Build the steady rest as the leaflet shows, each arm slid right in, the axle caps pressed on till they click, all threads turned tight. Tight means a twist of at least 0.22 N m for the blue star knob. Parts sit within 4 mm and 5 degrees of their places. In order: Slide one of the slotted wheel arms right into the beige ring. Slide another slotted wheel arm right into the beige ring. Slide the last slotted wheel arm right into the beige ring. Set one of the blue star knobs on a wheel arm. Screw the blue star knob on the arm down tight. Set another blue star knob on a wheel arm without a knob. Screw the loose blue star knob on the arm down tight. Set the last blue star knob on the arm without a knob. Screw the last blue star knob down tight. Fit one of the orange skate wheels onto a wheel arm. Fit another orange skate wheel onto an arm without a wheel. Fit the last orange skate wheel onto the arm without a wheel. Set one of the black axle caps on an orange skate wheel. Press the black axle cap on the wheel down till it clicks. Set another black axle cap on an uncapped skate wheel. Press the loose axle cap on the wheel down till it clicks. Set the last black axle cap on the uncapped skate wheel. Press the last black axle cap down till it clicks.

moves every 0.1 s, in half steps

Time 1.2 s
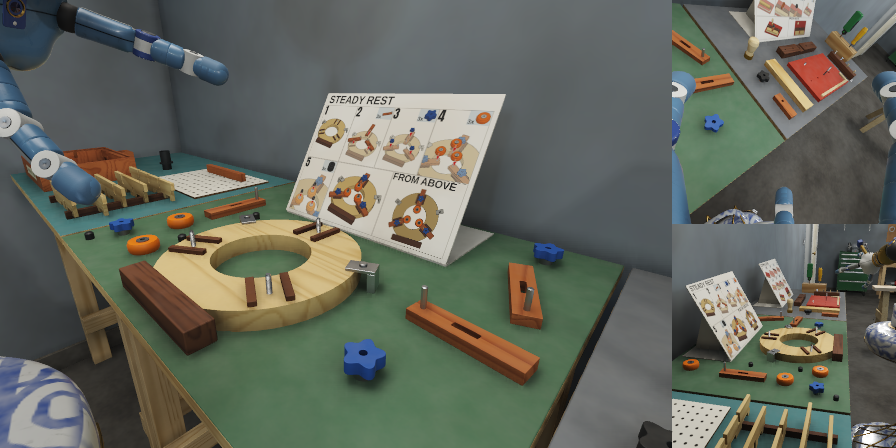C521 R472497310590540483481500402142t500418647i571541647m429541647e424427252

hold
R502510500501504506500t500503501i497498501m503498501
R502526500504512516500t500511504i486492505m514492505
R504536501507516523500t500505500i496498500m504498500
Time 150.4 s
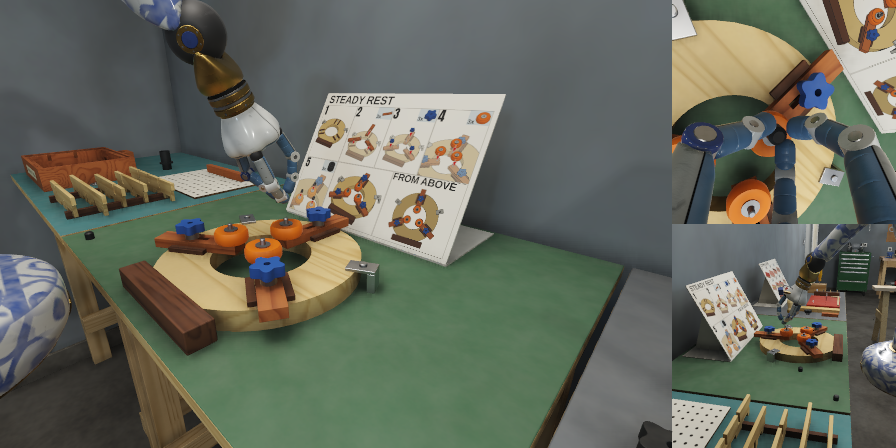C521 R480541392535589528587480455013t500484646i509506644m487509646e400432351

R515532464500510498500
R508524485498506500500
hold
hold
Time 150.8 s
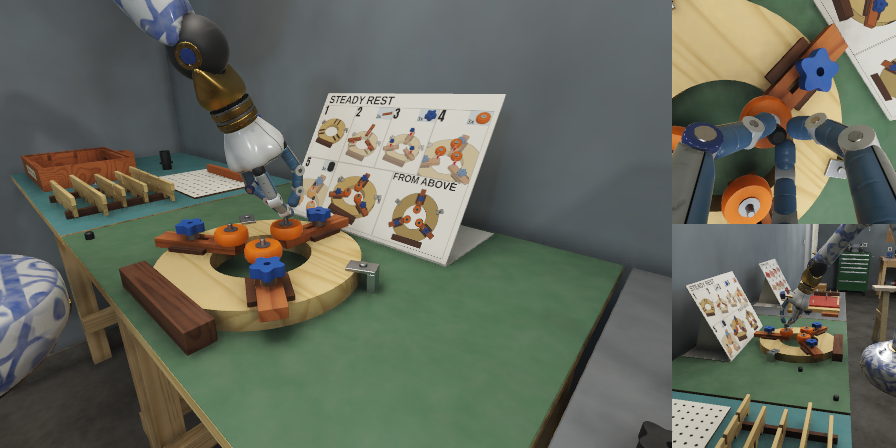C521 R481545389536590526585480452013t500484646i510506644m487509646e402433351

hold
R500502502500500502500
R503504504501500504500
R503508504m502494498
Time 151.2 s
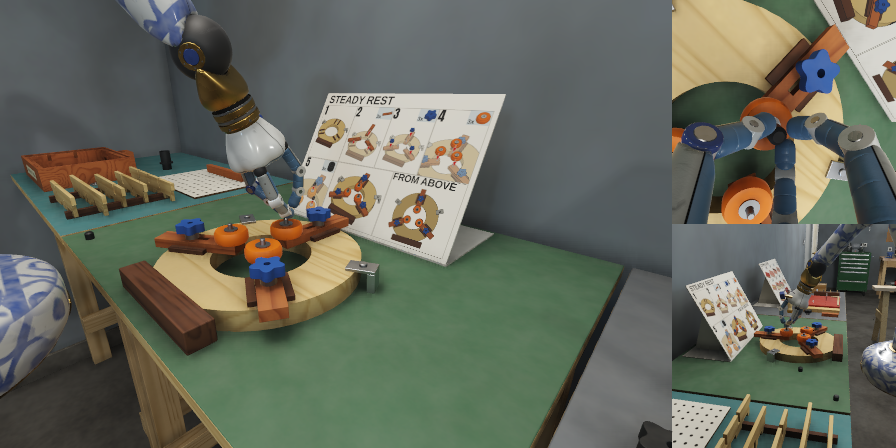C521 R482546390534590526586481452013t500484646i510506644m487509646e403433352

R500510502
R498510500
R498510500
R500508500
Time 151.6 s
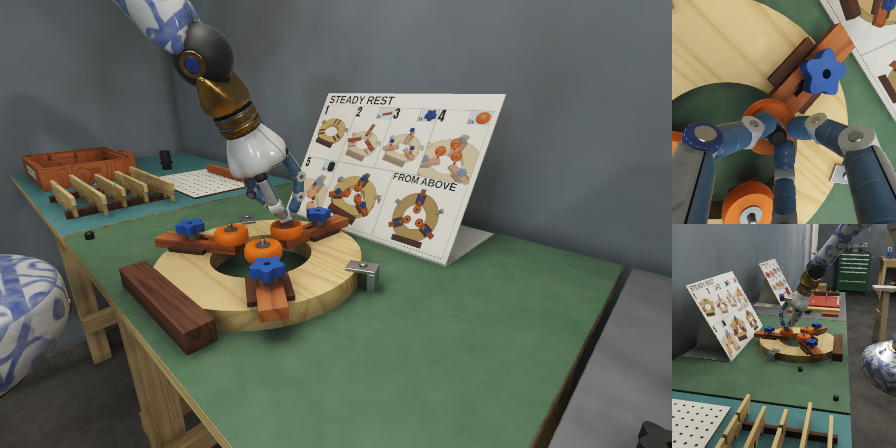C521 R481548390534590526586481452013t500484646i510506644m487508646e404434352

hold
hold
hold
hold
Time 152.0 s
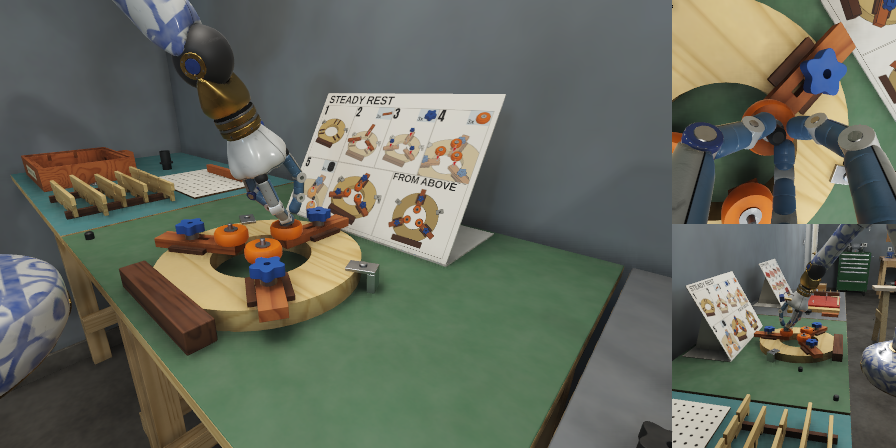C521 R482548390534590526586481452013t500484646i510506644m486508646e405434352

hold
R498500502
hold
hold
Rt500502499m503496499
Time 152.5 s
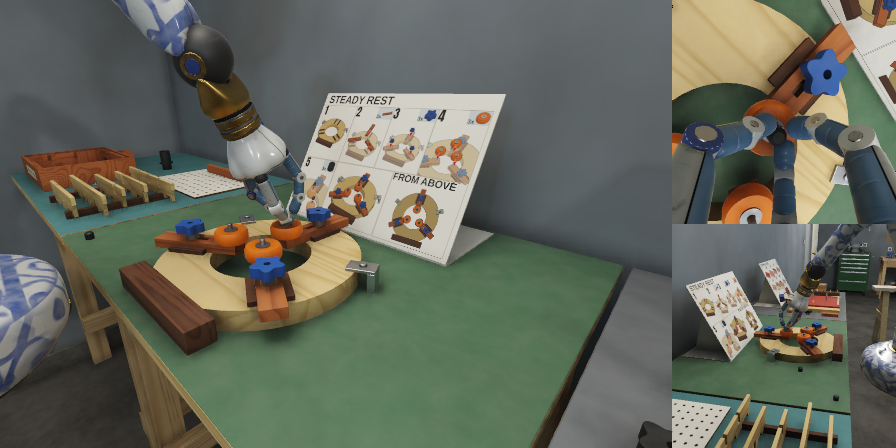C521 R481548390534590526586481452013t500484646i510506644m486508646e405434352

Rt500501500m501499500
Rt500499500m499500500
Rt500498500i501501500m499500500
Rt500498500i502501500m498500499
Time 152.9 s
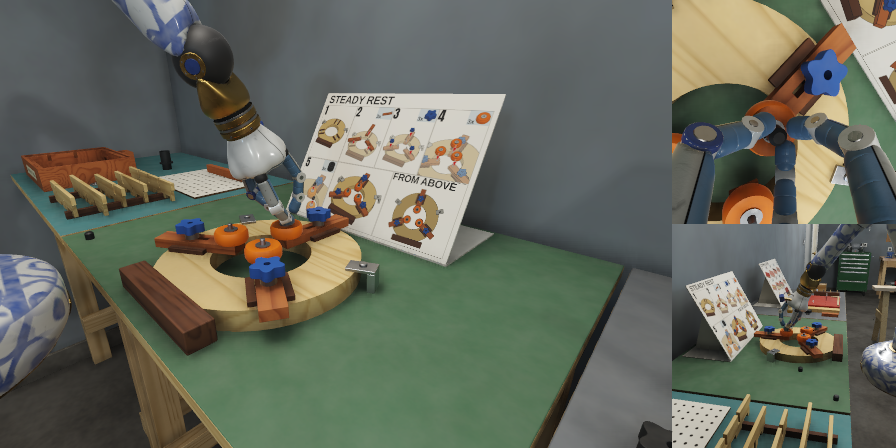C521 R481548390534590526586481452015t500483646i510506644m485510647e405434352

Rt500497500i503502500m498500499
Rt500494500i507504501m494502500
Rt500493500i509505502m492503500
Ri508504502m494503500
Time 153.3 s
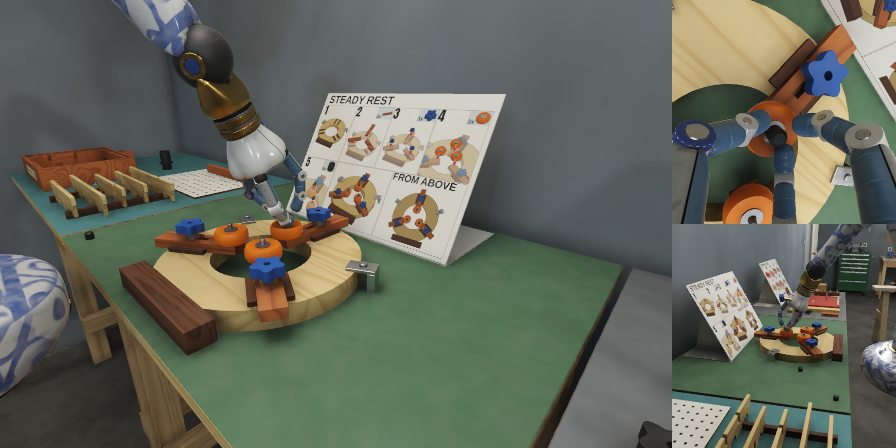C521 R481548390534590526586481452026t500478646i515509645m480511646e405434352

Ri506503501m498501500
R500498500i503502501
R500490500498500502500
R500484500495500507500t500503500i499499500m501499500
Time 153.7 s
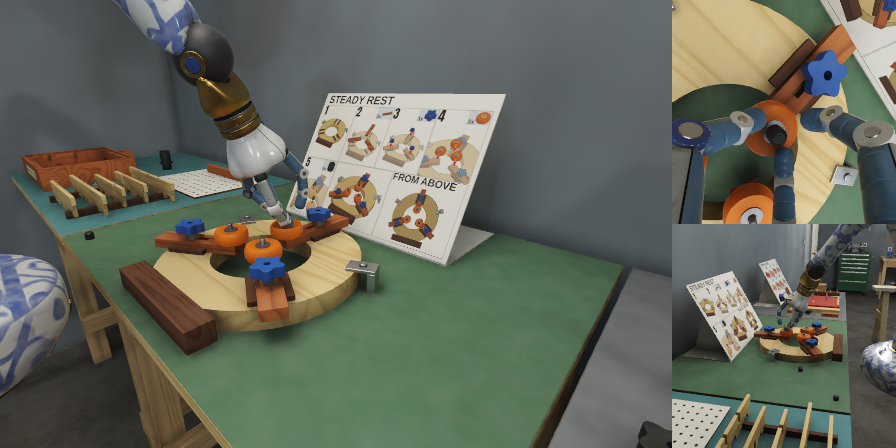C521 R481547390534590526586482452034t500475647i521512646m478513646e404434353

R500486500488500516500t500502499i498499499m502499499
R502492500479500525500t500505499i494496498m506496498
R502496500474500530500t500503500i497498500m503498500
R502496498474500532500t500503501m502499501e521538560
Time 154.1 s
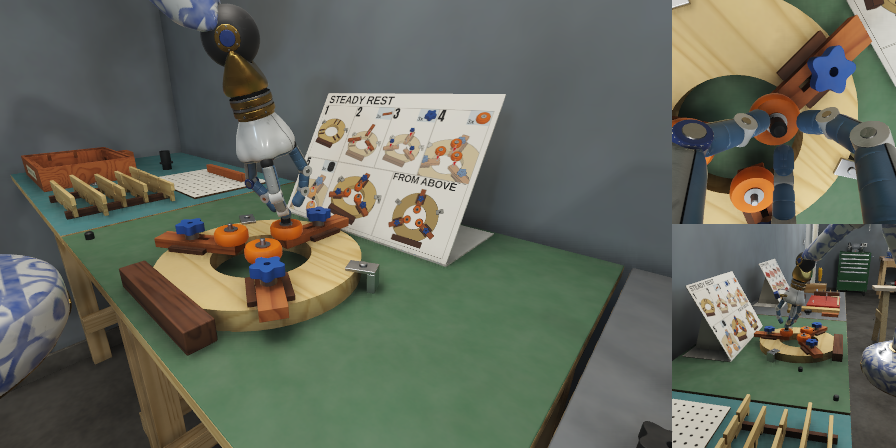C521 R481545390519597514588490454025t500479646i517510645m482510645e405438361

R502496498476500530500t500503501i499499502m502499502
R500498500479500525500t500504501i497499501m503499501
R500498500488500516500t500505500i496498500m504498500
Rt500506500i495497500m505497500
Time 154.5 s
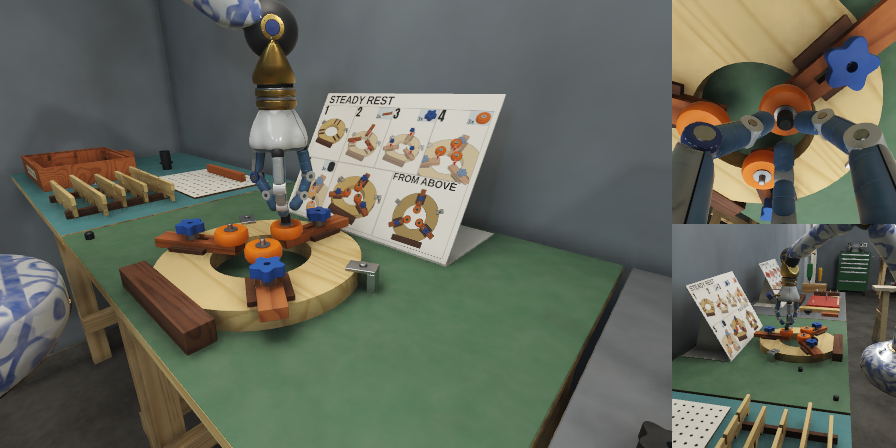C521 R480545389501600500589499455019t500483647i515509647m484509647e409444369

R500500500t500506500i495497500m505497500
Rt500505500i496497500m505497500
Rt500506500i495497500m505497500
Rt500506500i495497500m505497500
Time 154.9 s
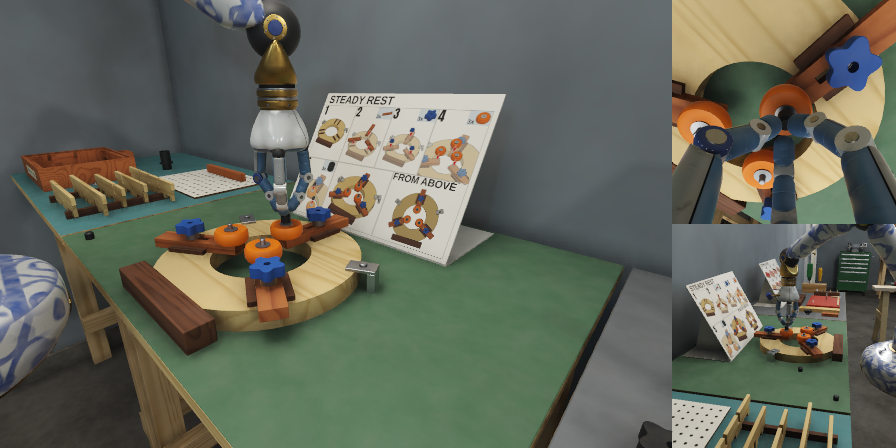C521 R480545389501600500589499455007t500490647i510506647m489506647e410445369

Rt500506500i495497500m505497500
Ri495497499m505497499
R500504500t500504498i495497498m504497498
R500510500t500506497i493496496m506496496
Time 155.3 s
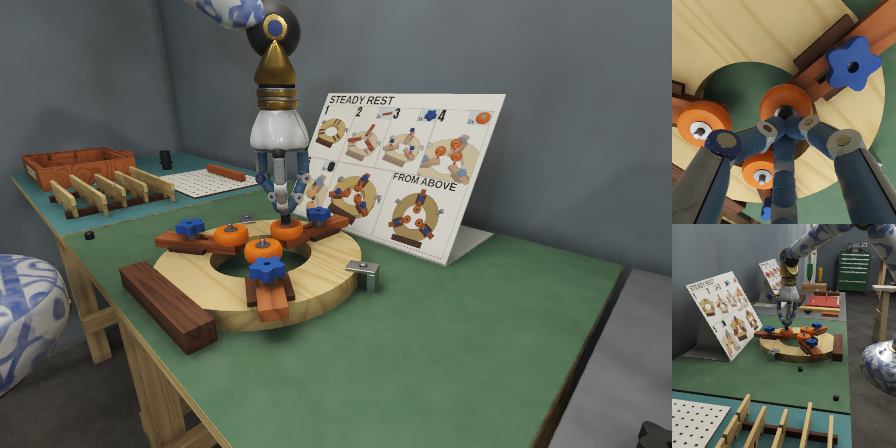C521 R481545389501600500589499455000t500493648i507504648m493504648e410445369

R500514500m506496496
R500514500
R498516500t500508496i491495495m509495495
R498518500
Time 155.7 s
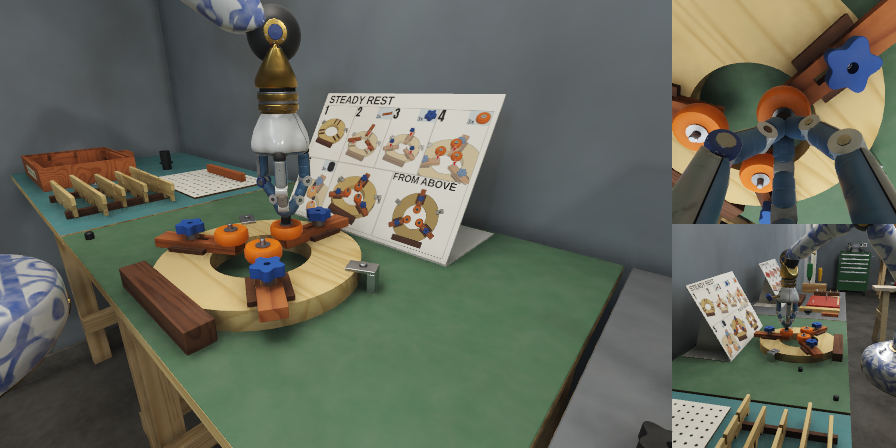C521 R481546389501600500589499455000t500494647i507504647m493504647e410445370

hold
R498512500
R496504501498500502500
R498494500
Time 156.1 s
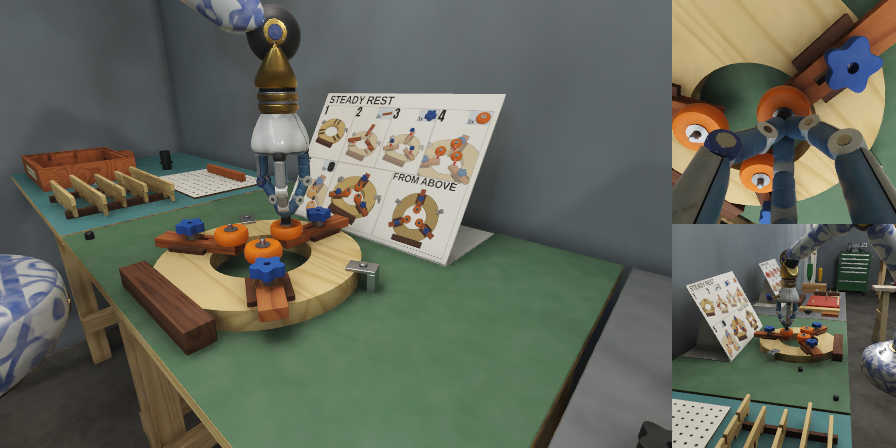C521 R481546389501600500589499455000t500494647i507504647m493504647e410445370

R498494498t500502498i496497497m504497497
Rt500492499i505502499m495502499
R500498500t500487500i511505500m490505500
Rt500487500i511506500m490506500
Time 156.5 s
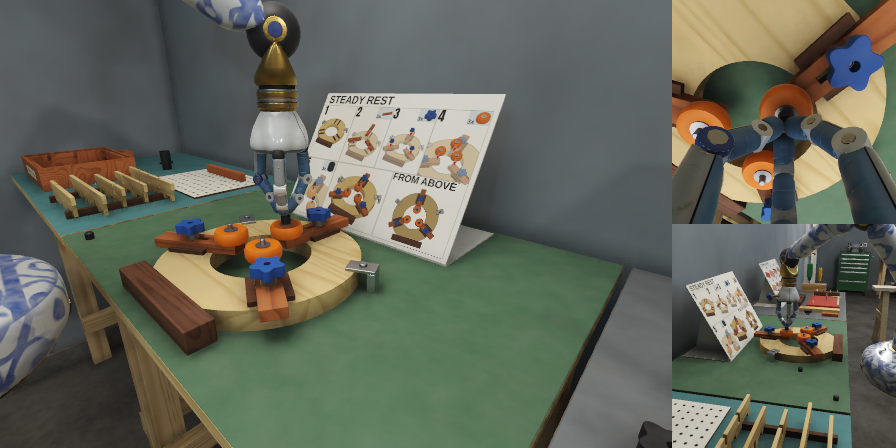C521 R480545389501600500589499455007t500488646i510505646m490505646e410445369

Rm492505501
hold
hold
hold
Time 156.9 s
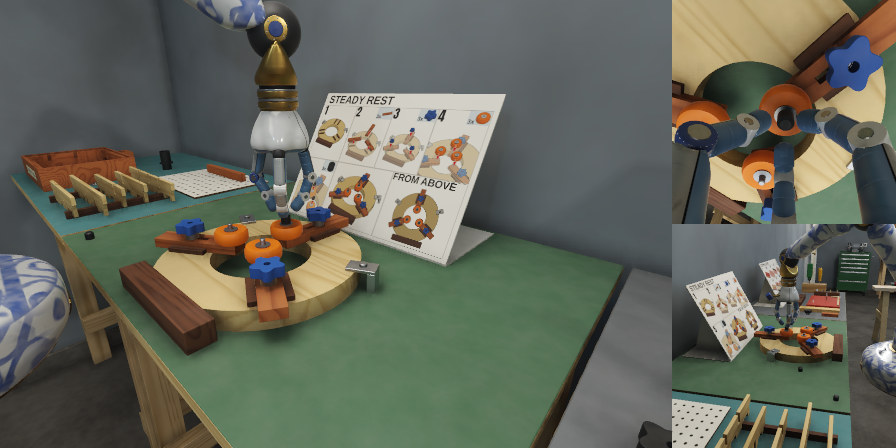C521 R481545389501600500589499455025t500480647i518510647m483510647e410445369

R500508500
R500516500
R500520500
R500520500t500503500i497499500m502499500
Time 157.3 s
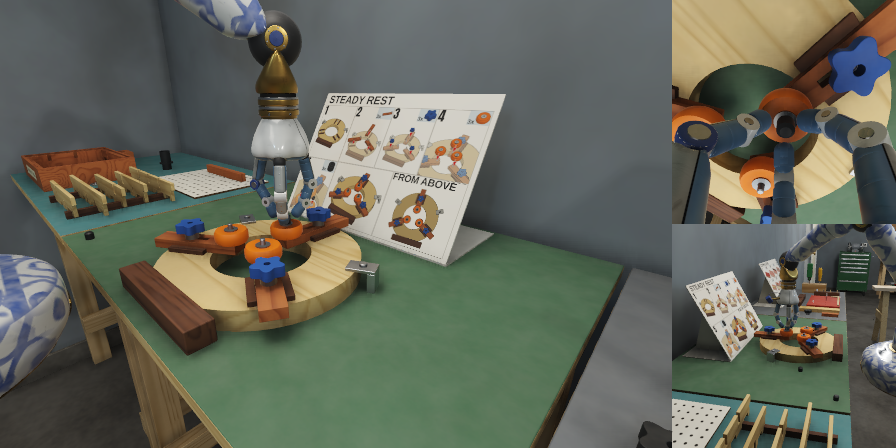C521 R481548389500600500589500455025t500480647i518510647m482510647e411446370

R500512500t500506500i496498500m504497500
Ri496498500
Rt500502500m502499500
Rt500504498i495497498m505497498
Rt500507497i491495496m509495496
Rt500509496i488493494m511494494
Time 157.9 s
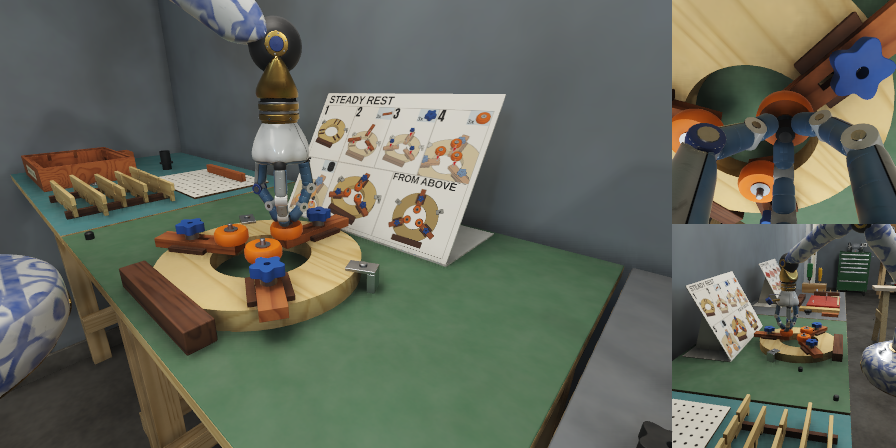C521 R481549389501600500589499455012t500487646i513507646m488507646e411446371

Rt500505498i493496496m507496496
Ri493496496
hold
Ri492496496
Rm508496496
R500496500t500505497
R500492500i492495496
Ri491495496
Rt500507497i490495495m509495495
Ri490494494m510495495
hold
Rt500505498i492496496m508496496
Rt500502499i497499499m503499499
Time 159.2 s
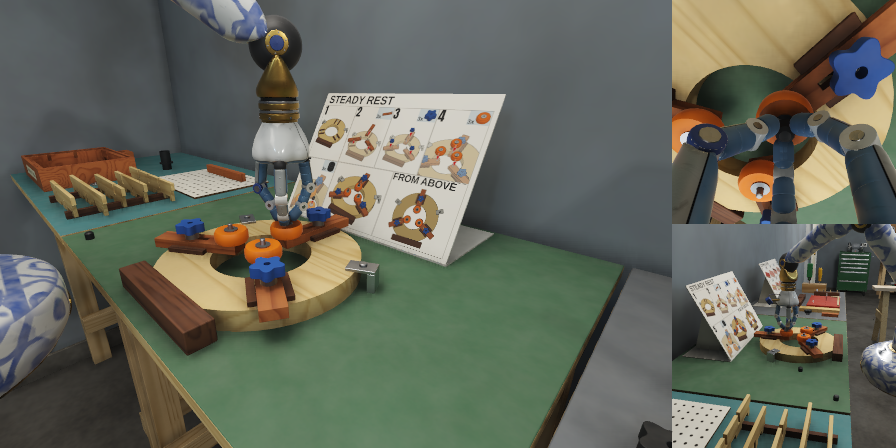C521 R481549389500600500589499455012t500487646i512507646m488507646e411446371

Rt500499500i500501500m499500500
Rt500499500i501501500m499501500
Rt500498499i502501499m498501499
Rt500498499i502501499m498501499
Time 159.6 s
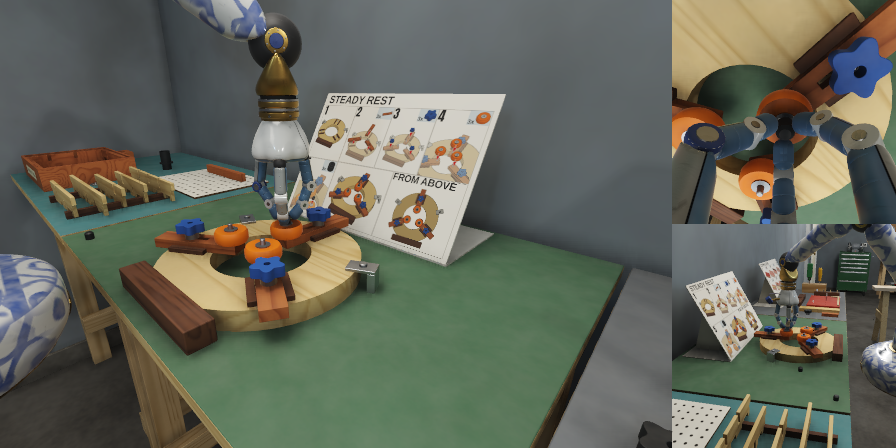C521 R481549389501600500589499455016t500485646i514509646m486508646e411446370

Rt500494500i505503500m495503500
Rt500493501i505503501
Rt500494501m496503501
hold
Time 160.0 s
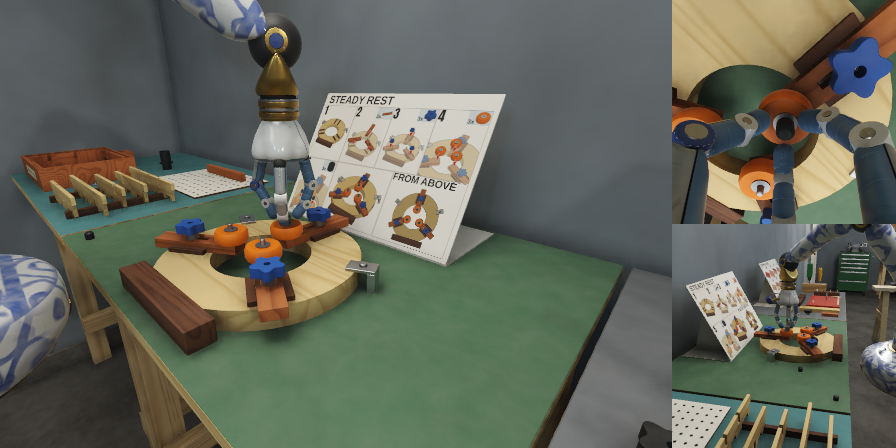C521 R481549389501600500589499455028t500478646i519511647m481511646e411446370

hold
Rt500499500i501500500
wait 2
R488480502500498500500
R472464504500494500500
R441468510502482502500
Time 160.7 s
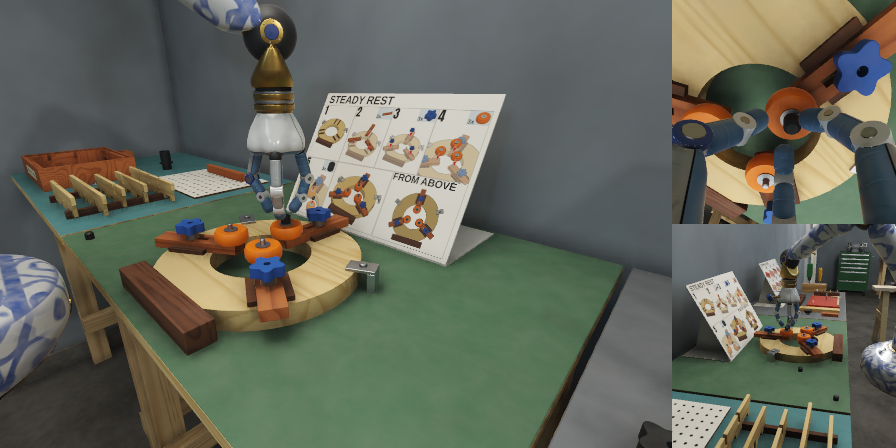C521 R478545390501600500590499457029t500477646i520511647m481511647e408443369

R415482516505472503500
R400492520507464503500
R394498521507460503500
R394500521507458503500
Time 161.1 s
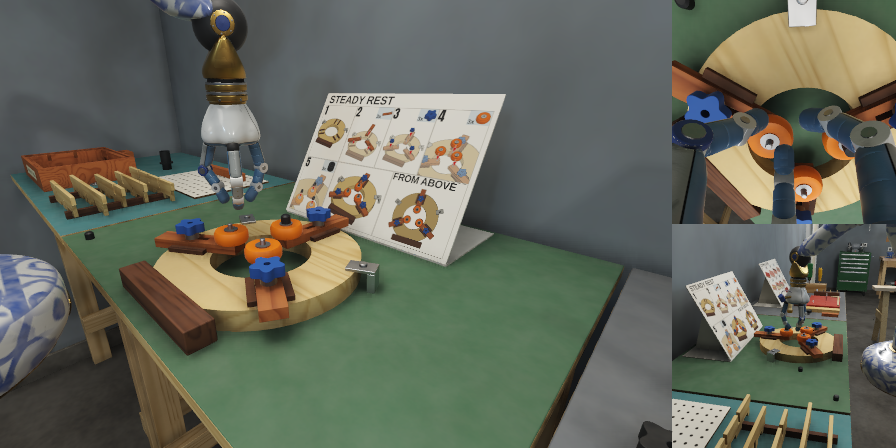C521 R458543394499600504598502480029t500477646i520511647m481511647e398435360

R394500521508454503500m499500500
R396498519510452503500
R396498519510452501500
R396500521510454501500
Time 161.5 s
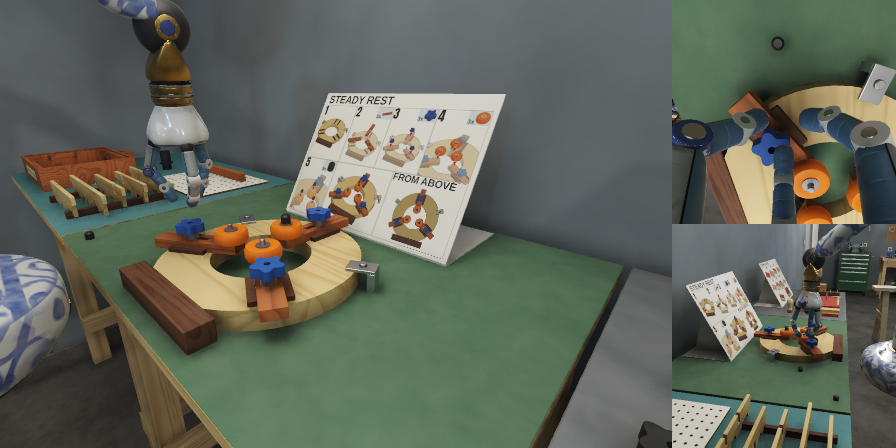C521 R438542398496599509599503510030t500477646i520511647m480511647e390430349

R394500521510452501500
R396500519510452501500
R396498519512452500500t500499500i501501500m500501500
R396500521512454498500
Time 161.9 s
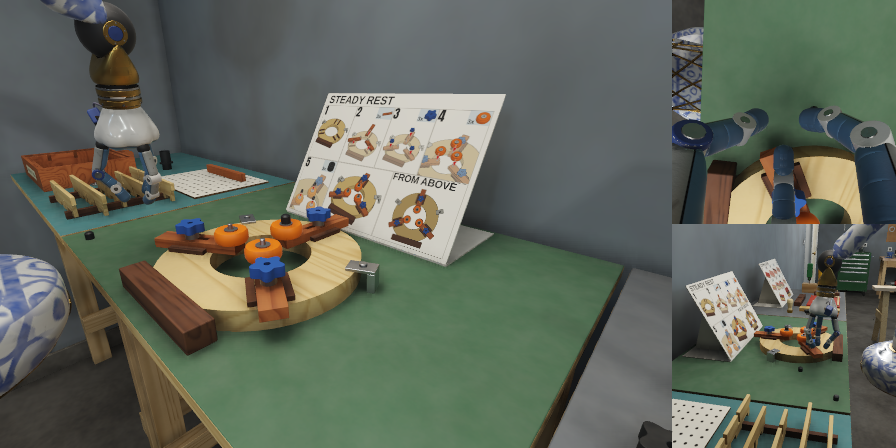C521 R415543403493599515590500544030t500477646i520511647m480511647e386427340

R396502521512456498500
R396512525512456498500
R403522528512458498500
R414540533512462498500
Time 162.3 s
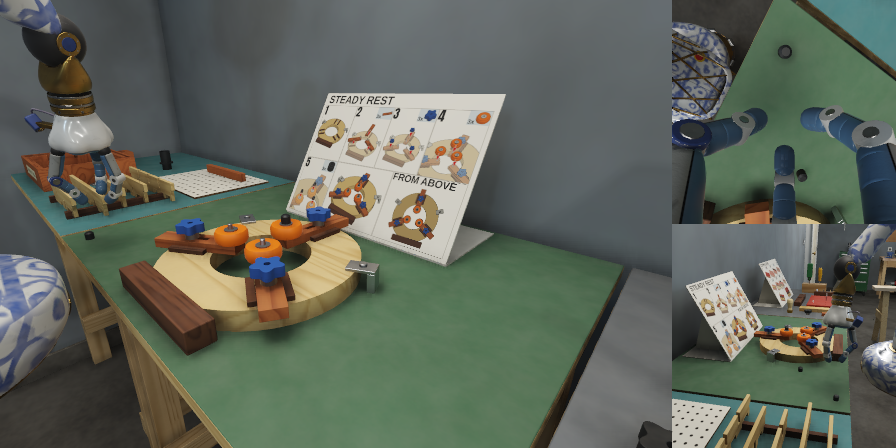C521 R391545409489597521567492574032t500476646i521512647m480512647e383427339

R426556535512466498500
R452556529510474499500
R475546522506482499500
R492526511
